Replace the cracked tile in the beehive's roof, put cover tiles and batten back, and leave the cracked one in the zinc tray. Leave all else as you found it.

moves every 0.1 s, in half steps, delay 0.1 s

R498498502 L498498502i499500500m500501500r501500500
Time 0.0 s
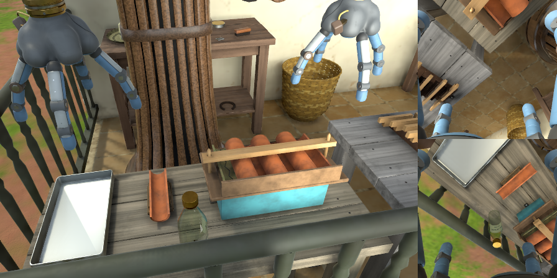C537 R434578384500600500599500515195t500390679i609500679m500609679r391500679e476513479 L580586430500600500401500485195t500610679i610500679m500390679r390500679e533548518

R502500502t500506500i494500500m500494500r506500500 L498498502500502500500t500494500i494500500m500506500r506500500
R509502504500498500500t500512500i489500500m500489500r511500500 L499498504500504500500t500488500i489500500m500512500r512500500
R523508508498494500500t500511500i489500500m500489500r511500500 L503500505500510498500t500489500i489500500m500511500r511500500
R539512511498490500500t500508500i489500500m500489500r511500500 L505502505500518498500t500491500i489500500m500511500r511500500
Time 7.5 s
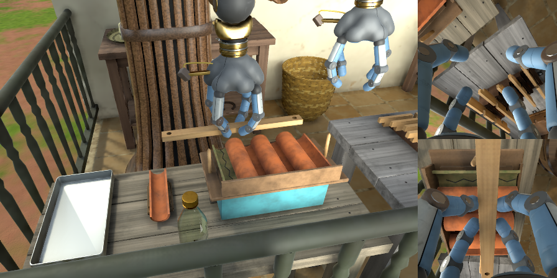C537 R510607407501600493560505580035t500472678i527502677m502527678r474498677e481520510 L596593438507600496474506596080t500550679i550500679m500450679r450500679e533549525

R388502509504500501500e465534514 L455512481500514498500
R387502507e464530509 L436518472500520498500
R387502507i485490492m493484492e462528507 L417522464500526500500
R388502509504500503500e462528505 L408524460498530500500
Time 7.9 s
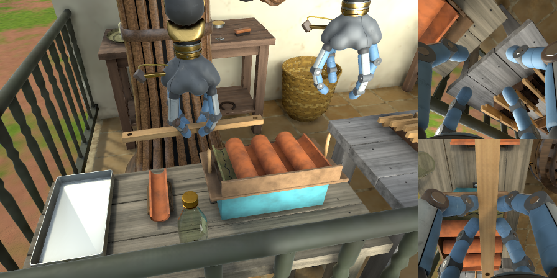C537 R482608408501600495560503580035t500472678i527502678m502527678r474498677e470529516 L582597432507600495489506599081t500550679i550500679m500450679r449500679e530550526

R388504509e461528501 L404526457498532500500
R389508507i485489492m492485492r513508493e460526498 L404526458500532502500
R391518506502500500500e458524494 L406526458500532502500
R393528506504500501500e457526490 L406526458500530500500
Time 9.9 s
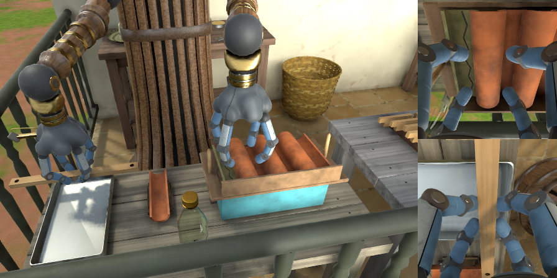C537 R403647411500600501560500580035t500472678i527501677m501527678r473499677e420549510 L518622401501600492559506580081t500550679i550500679m500450679r450500679e526547511

hold
R501498504
R503498505
R505498505 L502498502
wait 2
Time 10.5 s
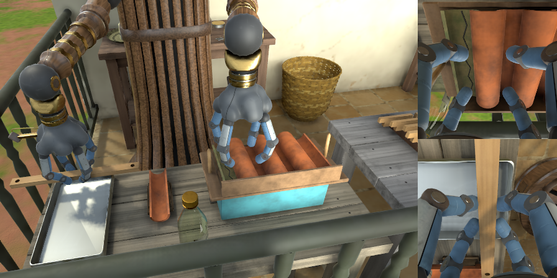C537 R404647411500600501560500580035t500472678i527501677m501527678r473499677e421549510 L518622401501600491559506580081t500550679i550500679m500449679r450500679e526547511

hold
L500506500
Rt501513493m489485492r514511493 L500516500
R500504502 L500522500
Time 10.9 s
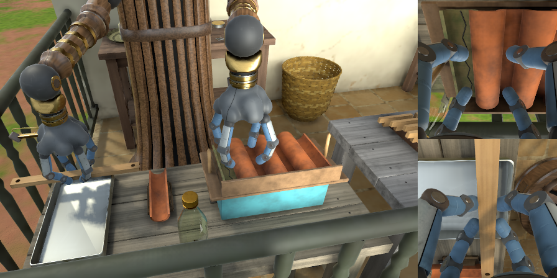C537 R404647411500600501560500580035t500472678i527501677m501527678r473499677e421549510 L518624401501600492559506580081t500550679i550500679m500450679r450500679e526547511

R500512502 L502522500
R498518502498500500500 L500520498
R500518502 L500516500t500497500i497500500m500503500r503500500
R500516502 L500510502t500491500i492500500m500508500r508500500
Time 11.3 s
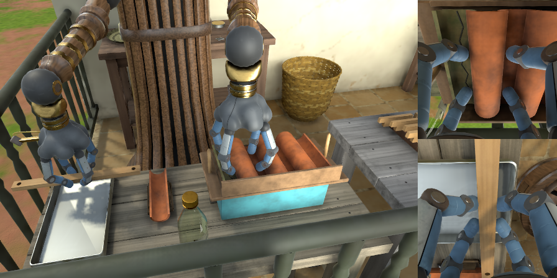C537 R404650410500600500560500580035t500472678i527502677m501527678r473499677e420549509 L518629400501600492559506580081t500550679i550500679m500450679r450500679e526547510

R499510504 L500506502t500488500i488500500m500512500r512500500
R501504504 Lt500498500i496500500m500512500r512500500
Lt500496498i495501498m500505498r504500498
Lt500491496i487501495m499511495r510499495
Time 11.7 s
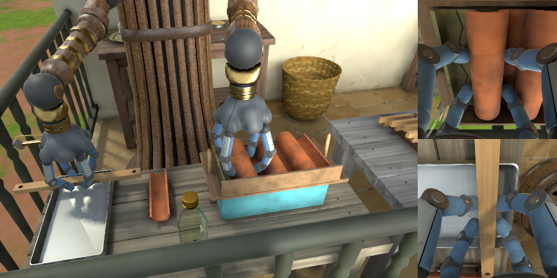C537 R404652410500600500560500580035t500472678i527502677m501527678r473499677e420549509 L518629400501600491559506580071t500546680i546500680m501455681r456501680e526547509

R500498502t501510495i489496494m496488494r510508495 Lt500485494i480501492m498517492r517498492
Rt500503499i496497499m497496499r504503499 Lm498519492r518498493
Rt500499500i500499500m500501500r499500500 Lt500486495m498518493
Rt500498500i501499500r499500500 Li482503493r516498494
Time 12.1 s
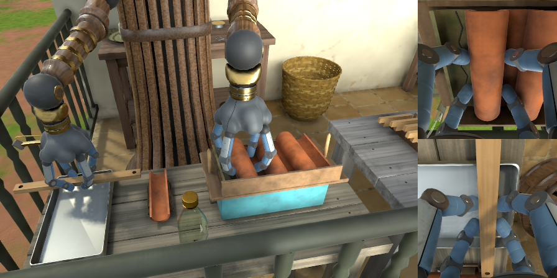C537 R404653410500600500560500580037t500472678i528503678m502528678r473498678e420549508 L518630400501600492560506580068t500544678i544499678m501456678r457501678e526547509

Rt500498500i502499500m499501500r498501500
Rt500498500i502499500m499502500r498501500
Rt500494500i507498500m499507500r493501500
Rt500490500i511498500m498511500r489502500
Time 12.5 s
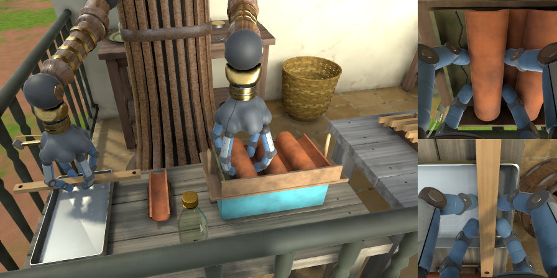C537 R404652410500600500560500580042t500468678i530502678m502530678r470498678e420549508 L518630400501600492560506580068t500544679i544499678m501456678r457501678e526547509

Rt500493501i509498501r491502501
Ri505499501m499505501r495501501 L500500502i482504493r516497494
R499496504 L500498502
R499486504 L501488504
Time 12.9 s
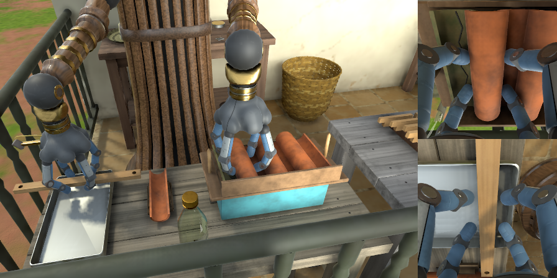C537 R404652410500600500560500580060t500460679i539500679m500540679r461500678e420549508 L518630400501600492560506580068t500544679i544499678m501456678r457501678e526547509

R501472504500502500500t500497500i503500500m500502500r497500500 L507474505
R506452503500512500500t500492500i508500500m500508500r491500500e519498508 L524456511i482505493m497517493r516496494
R512436502498522500500t500487500i514500500m500513500r486500500e540494505 L546444517
R530434504498530498500t500489500m500512500e556490504 L574450520
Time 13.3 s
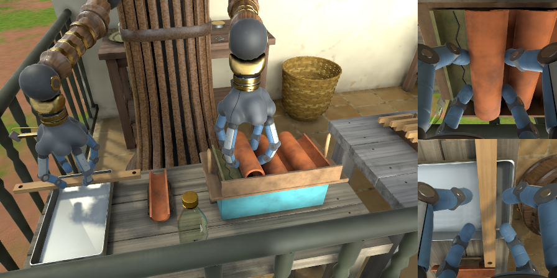C537 R405643410500600499567501575075t500452679i547500679m500547679r453500679e423549511 L523621402501600491559506580068t500544679i544499678m501456678r457501678e527548513

R551440501500534498500 L595464524
R574450498500536498500 L605470526i482506493m496517494
R589460494500538500500 L607472528
R595464493500538500500e585472494 L605474528500500498500
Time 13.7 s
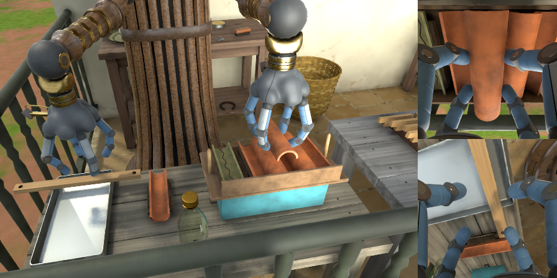C537 R417633409502600498582500557088t500446679i554500679m500554679r447500679e434546512 L542615407501600491559507580068t500544679i544499678m501456678r457501678e528548516

R595466493500538498500e585468492 L601472527
R594466495498536498500e579464492 L593472524
R594466495498536498500e576462496 L579476521
R595466493498536498500e574460494 L554484516i482507493r516495494
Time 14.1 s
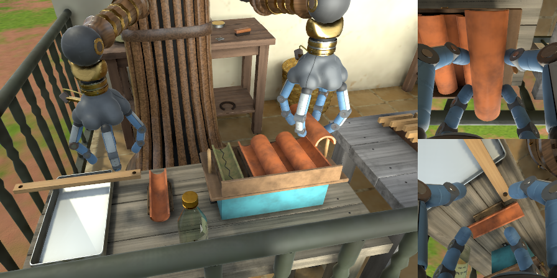C537 R438626408502600497595499531088t500446679i554500679m500554679r446500679e452540511 L563610412501600491560507580068t500544679i544499678m501456678r457501678e532549518

R595466493500536498500e571458493 L531490510
R595466493500538498500e569454493 L513494505
R593466493498538498500e566452494
R593466495498536498500e562452495
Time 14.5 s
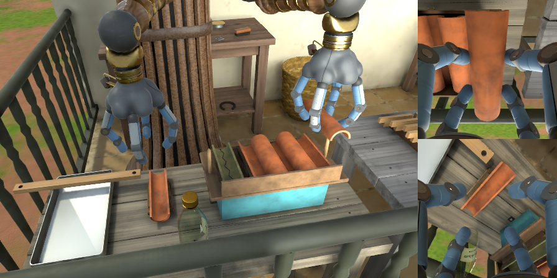C537 R459618406503600496600497503088t500446679i554500679m500554679r446500679e468530511 L570609414501600491560506580068t500544679i544499678m501456678r457501678e533548518

R593466495498536498500e558452495
R595470493498536498500e552450492 Li482508493m495517494r516494494
R595474493498536498500t500502500i498500500m500498500r502500500e549450489
R595480492498538498500t500504499i495500499m500495499r505500499e544452484 L498496502
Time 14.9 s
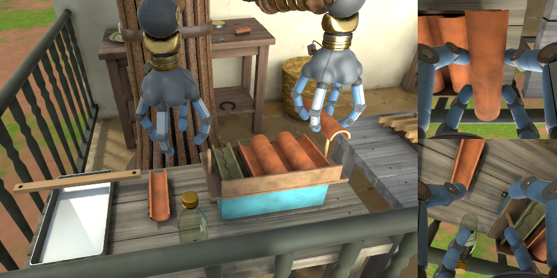C537 R483611404503600494596495472088t500446679i554500679m500554679r447500679e484517510 L570608414502600491560506580068t500544679i544499678m501456678r457501678e533548518

R596486490498538498500t500502500i498500500m500498500r502500500e538456481
R591496491498536498500e531462477
R583508491498534498500e521470473
R563526491498524498500e508484469
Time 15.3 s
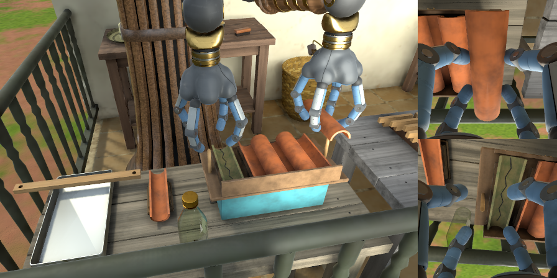C537 R501610402502600493586494449083t500448679i551500679m500552679r449500678e490510507 L570608414502600491560506580068t500544679i544499678m501456678r457501678e533548518

R542540494498514498500e494498466
R519540497e487506473 Li482509493
R504530499
R496516501
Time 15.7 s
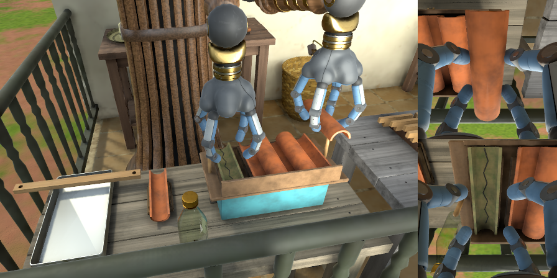C537 R509619400502600492580494441084t500448679i552500679m500552679r449500679e489509501 L570608414502600491560506580068t500544679i544500678m501456678r457501678e533548518

R495504503
hold
hold
hold
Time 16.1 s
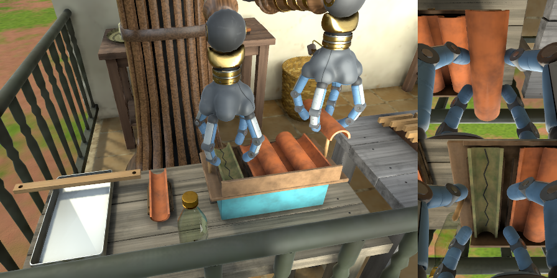C537 R509620400502600492581493441084t500448679i552500679m500552679r449500679e489509501 L570608414502600491559506580068t500544679i544500678m501456678r457501678e533548518

Li482510493m494517494r516494494
R496498499
R494498499 L496496501
hold
hold
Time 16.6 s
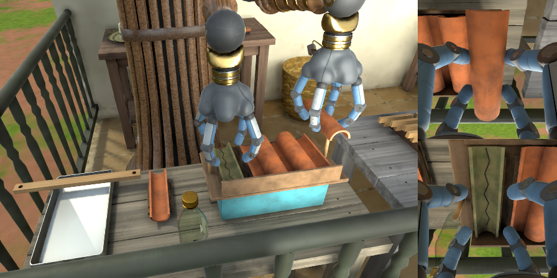C537 R509620399502600492581493441084t500448679i552500679m500552679r449500679e488509501 L570608414502600491560506580068t500544679i544500678m501456678r457501678e533548518

hold
R498506502
R498516502500502498500
R496522501
R496522501
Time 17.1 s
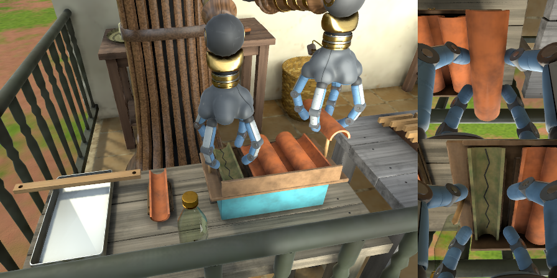C537 R509622399503600492580493441084t500448679i552500679m500552679r449500679e488510500 L570608414502600491559506580068t500544679i544500678m501456678r457501678e533548518

R496520499 Lt501486495i482510493m493517494r516493494
R498516500
R498508502
hold
